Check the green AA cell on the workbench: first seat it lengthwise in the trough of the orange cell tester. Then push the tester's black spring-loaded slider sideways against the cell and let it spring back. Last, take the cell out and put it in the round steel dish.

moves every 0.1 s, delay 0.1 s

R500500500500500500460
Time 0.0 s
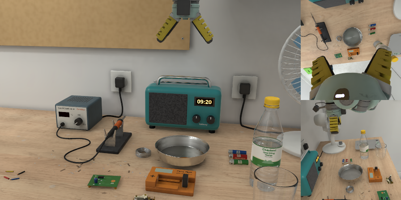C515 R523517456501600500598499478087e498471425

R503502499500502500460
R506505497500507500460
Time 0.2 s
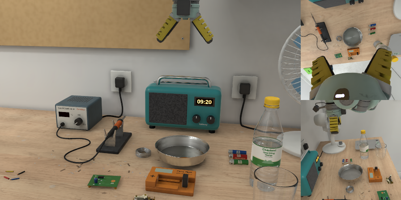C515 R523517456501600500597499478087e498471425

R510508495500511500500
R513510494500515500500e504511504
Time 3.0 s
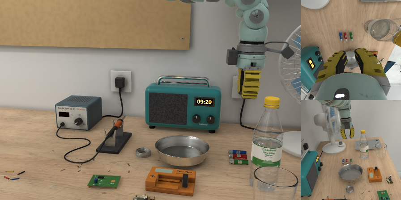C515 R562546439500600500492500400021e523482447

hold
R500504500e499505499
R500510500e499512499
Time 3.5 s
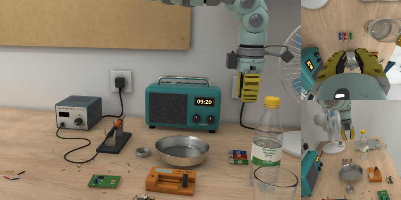C515 R561550439500600500492500400021e523485447

R501527500e502523502
R500527501e501524502
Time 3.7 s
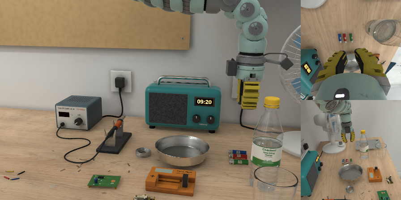C515 R562555439500600500492500400021e523489447

R499525500e500524500
R499523499e499523499
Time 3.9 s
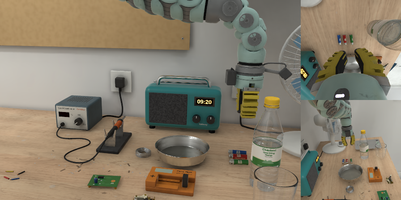C515 R562560440500600500492500400021e524494448

R499521499e499522500
R500521500e500522500
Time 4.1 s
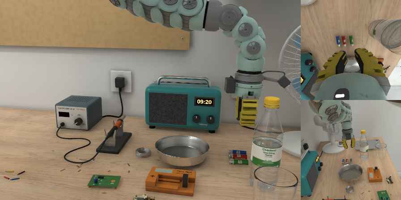C515 R562565439500600500492500400021e523499447

R500523500e500523500
R500524500e500523500
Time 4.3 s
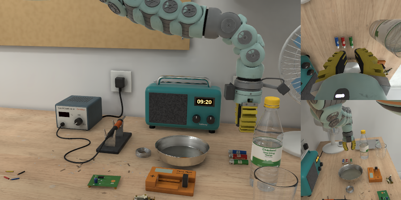C515 R562570439500600500492500400021e523504447

R500522500e500522500
R500521500e499522500
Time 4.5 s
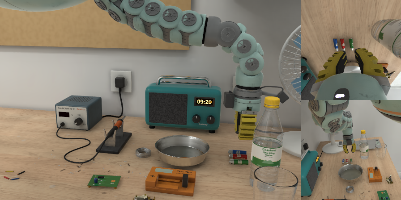C515 R562575439500600500492500400021e523509447

R500518500e498522498
R500512500e498517498
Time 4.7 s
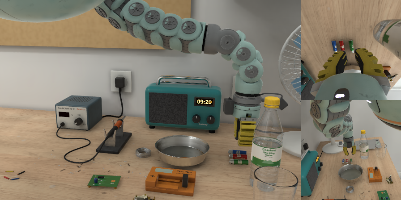C515 R562579439500600500492500400021e523513447

Re499507499
hold
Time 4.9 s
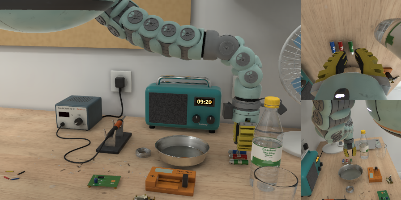C515 R561581439500600500492500400021e523517447

R501500500
hold
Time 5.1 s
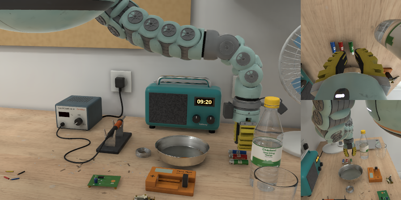C515 R562581439500600500492500400021e523517447

hold
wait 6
R498508497505501499500
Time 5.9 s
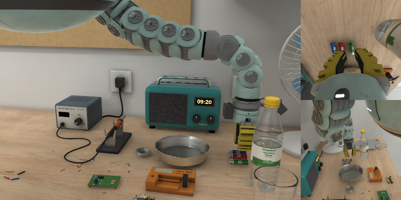C515 R562581439500600500492500400021e523517447

R496516494510501499500
R495520494511501500500
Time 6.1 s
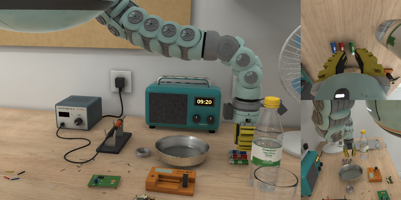C515 R562582439501600503492503400021e523518446

R498519498510500499500
R500514501506500499500
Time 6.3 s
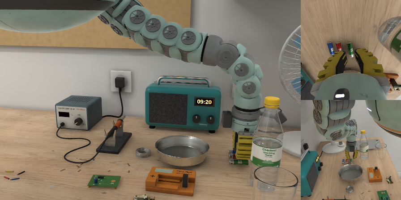C515 R560587437501599511491511401021e524519443

R499510500
R500506502
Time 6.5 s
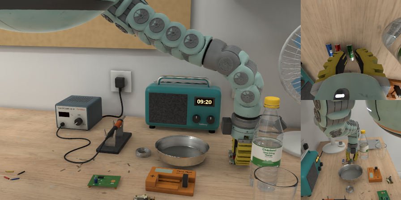C515 R560590438501599516491516402021e526519442

R500504500
R500503499
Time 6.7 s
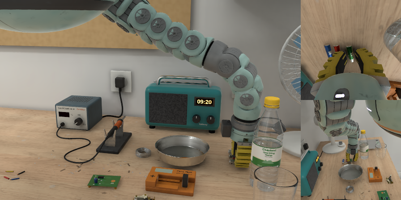C515 R560592438501599516491516402021e526520442

R500502497499500500500
R500501496497500500500
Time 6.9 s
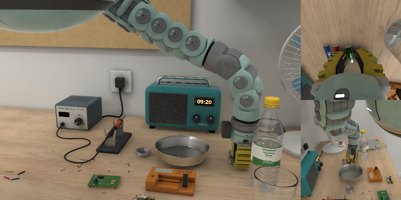C515 R560592438501599516491516402021e526520442

R500502496495500500500
R500502497494500500500
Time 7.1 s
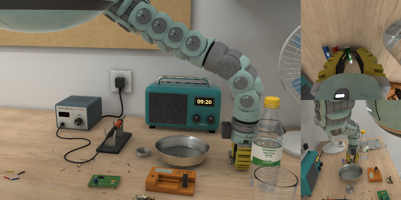C515 R560592437501599514491514401021e526520442

R500502498495500500500
hold
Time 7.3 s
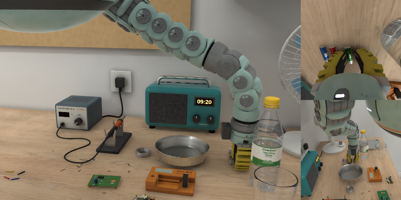C515 R560593436501599510491510401021e526520443

hold
hold
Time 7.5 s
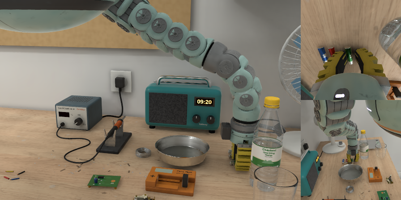C515 R560593436501600508491508401021e526520444

R501500500500500500487
hold
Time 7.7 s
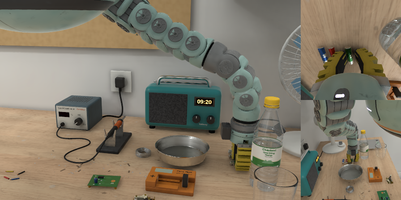C515 R560593436501600508491508401021e526520444

R500500500
hold
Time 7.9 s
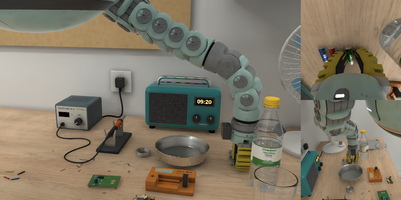C515 R560593436501600508491508401019e527520444

hold
hold
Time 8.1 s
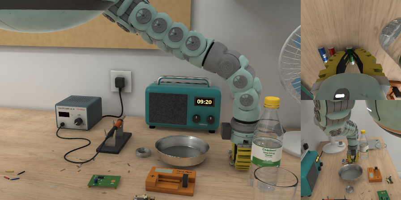C515 R560593436501600508491508401012e526520444

R500500500500500500496
hold
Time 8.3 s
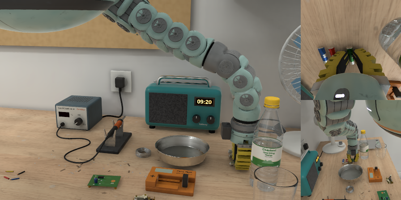C515 R560593436501600508491508401011e526520444

hold
R500501500
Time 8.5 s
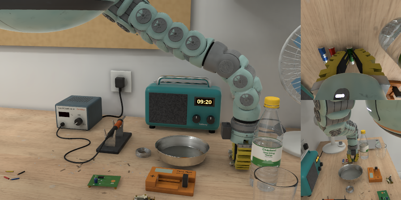C515 R560593436501600508491508401010e526520444

hold
hold
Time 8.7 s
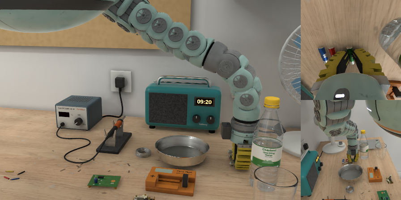C515 R560593436501600508491508401010e527520444

R500497500
R500492500
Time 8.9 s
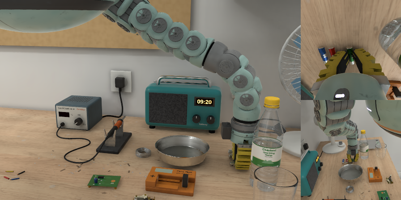C515 R560593436501600508491508401010e527520444

R500484500
R500477499
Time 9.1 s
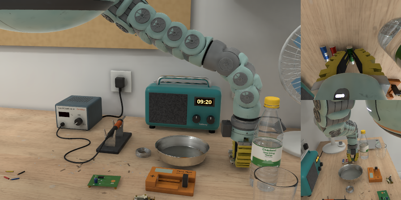C515 R560591436501600508491508401010e526519444

R499476499
R499479500
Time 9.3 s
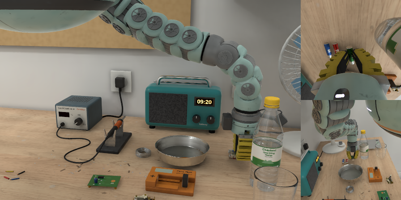C515 R560585436502600508491508401010e524518444

R500486501
R500494500
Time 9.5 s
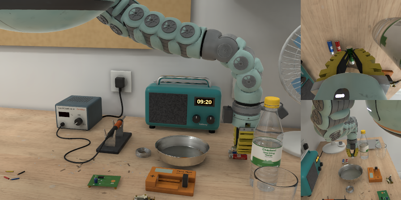C515 R560581436502600508492508401010e523516444

R499499500500500501500
hold
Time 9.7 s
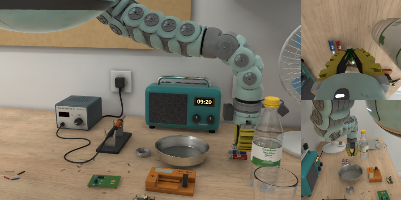C515 R561580436501600508491508401010e523515444

R499500500
hold
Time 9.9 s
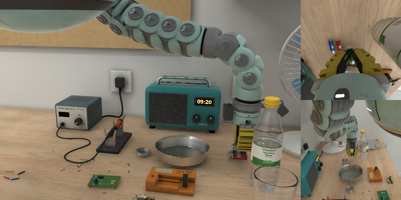C515 R560580436501600508491508401010e523515444

R498500499
R493500498
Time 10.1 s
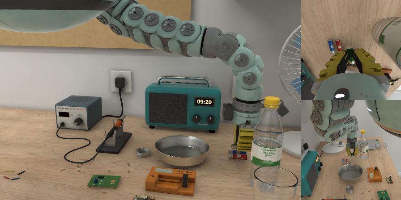C515 R560580436501600508491508401010e523515444

R488500496500501500500
R487499493500502500500
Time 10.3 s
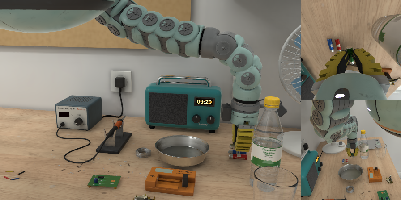C515 R558580435501600508491508401010e522515444

R487498492e481504481
R485498494501501499500e475507469
